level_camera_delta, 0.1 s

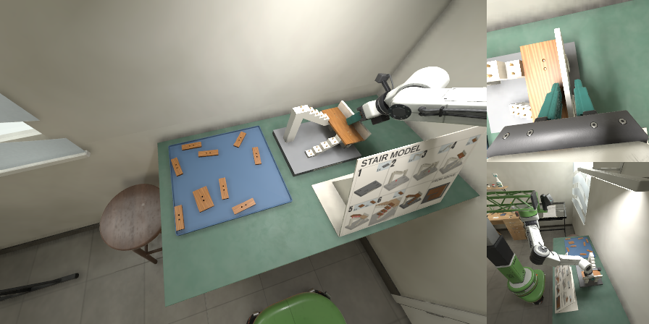R 426 480 462, -11 91 39, 96 0 29, 26. Base. Head -17 60. Camera 613, 0 87 50, 100 0 0

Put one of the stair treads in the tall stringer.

R501495498500500500500
